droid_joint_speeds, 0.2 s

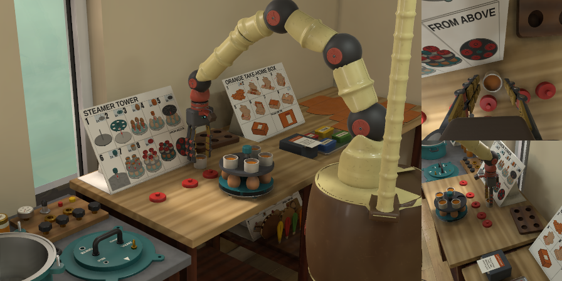R joints 22 27 30 78 1 45 17, 621 -240 52, 0 1 -100, -64 -77 0, 61. Torso joints 226. Base. Camera 75 1824 928, 22 -91 -36, -97 -24 0

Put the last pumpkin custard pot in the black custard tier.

[0.00, 0.04, 0.03, -0.01, 0.00, -0.06, 0.00, 0.54, 0.000, 0.000, 0.000, 0.00]
